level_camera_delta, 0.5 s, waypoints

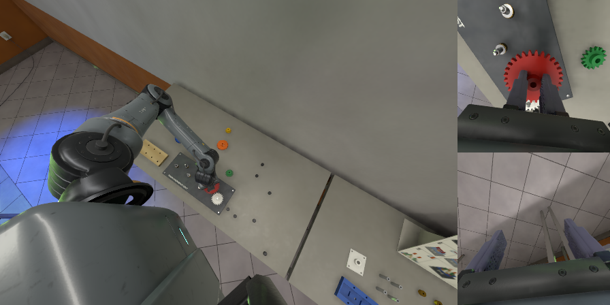R 145 834 -495, 0 100 0, -59 0 81, 94. L -98 838 139, 0 100 0, 92 0 40, 23. Base. Head 54 69. Camera 929, 0 93 36, 100 0 0

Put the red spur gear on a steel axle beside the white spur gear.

R500500500 L499504500499499500477 B500500500 E499500
